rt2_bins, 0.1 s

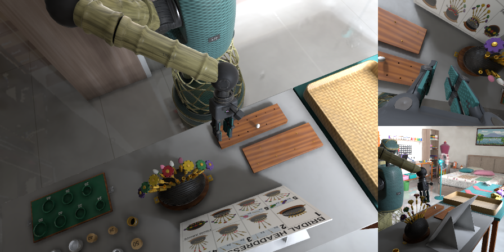R 699 -177 165, 32 -18 -93, 2 -98 20, 30. Base. Camera 1040 -317 1001, -44 4 -90, 35 93 -13

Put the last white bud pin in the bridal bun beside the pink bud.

0 128 146 124 132 137 126 188 128 128 128
